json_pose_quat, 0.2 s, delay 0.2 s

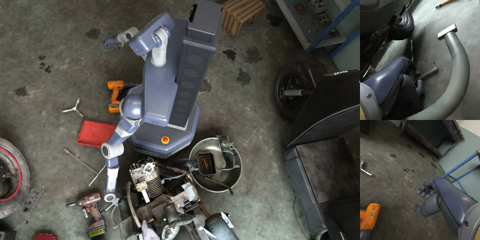R 421 -302 335, 20 0 -98, 98 0 20, 30, tips 15 25 125, 21 69 125, 4 69 126, -12 70 122, -27 72 109. L 23 619 -1, -19 -2 -98, 89 -43 -17, 4, tips 16 -34 106, 18 -62 108, 7 -45 63, -10 -42 56, -22 -42 51. Base. Camera -104 605 1641, -2 -38 -92, -97 -22 11
{"right": {"position": [0.421, -0.302, 0.335], "rotation": [0.070, 0.702, 0.705, 0.069], "gripper": 0.030, "thumb": [0.015, 0.025, 0.125], "index": [0.021, 0.069, 0.125], "middle": [0.004, 0.069, 0.126], "ring": [-0.012, 0.070, 0.122], "little": [-0.027, 0.072, 0.109]}, "left": {"position": [0.023, 0.619, -0.001], "rotation": [0.045, -0.842, -0.530, 0.085], "gripper": 0.004, "thumb": [0.016, -0.034, 0.106], "index": [0.018, -0.062, 0.108], "middle": [0.007, -0.045, 0.063], "ring": [-0.010, -0.042, 0.056], "little": [-0.022, -0.042, 0.051]}, "base": [0.000, 0.000, 0.000]}

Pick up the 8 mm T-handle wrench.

{"right": {"rotation": [0.069, 0.703, 0.705, 0.069]}, "left": {"position": [0.024, 0.619, -0.001], "gripper": 0.014, "thumb": [0.017, -0.027, 0.106], "index": [0.017, -0.067, 0.107], "middle": [0.007, -0.044, 0.073], "ring": [-0.010, -0.040, 0.062], "little": [-0.021, -0.039, 0.059]}}
